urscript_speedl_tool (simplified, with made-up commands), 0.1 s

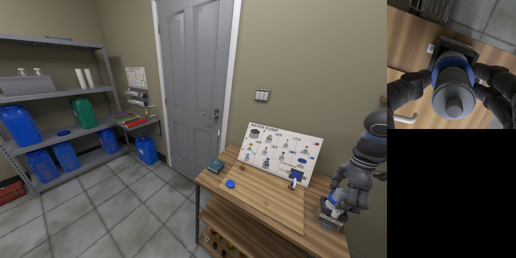R 610 498 369, 1 100 0, -37 0 -93, 51, tips 0 -37 176, 15 36 178, -15 36 178. Base. Camera 640, 0 42 91, 100 1 0

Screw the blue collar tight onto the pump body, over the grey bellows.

speedl(in_tool([0.000, 0.000, 0.004, -0.09, 0.04, 1.86]), a=5)
rq_move(195)
set_thumb([0.000, 0.000, 0.000])
set_index([0.000, 0.000, 0.000])
set_middle([0.000, 0.000, 0.000])
set_base([0.000, 0.000, 0.00])
